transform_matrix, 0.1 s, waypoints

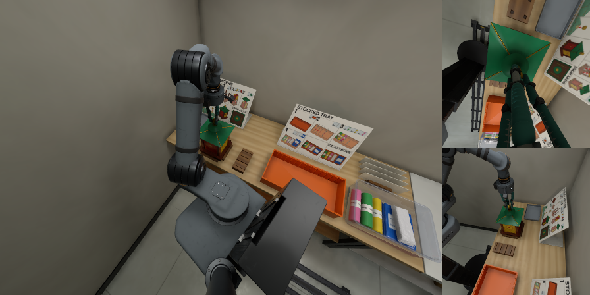R 411 -303 279, 0 0 -100, 95 -32 0, 28. Camera -13 115 882, 37 -42 -83, -75 -67 0
matrix: 0.323 0.946 0.003 0.411 0.946 -0.323 -0.001 -0.303 0.000 0.004 -1.000 0.279; gripper: 0.028

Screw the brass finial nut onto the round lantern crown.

matrix: 0.852 0.524 0.002 0.410 0.524 -0.852 -0.004 -0.303 0.000 0.004 -1.000 0.279; gripper: 0.020
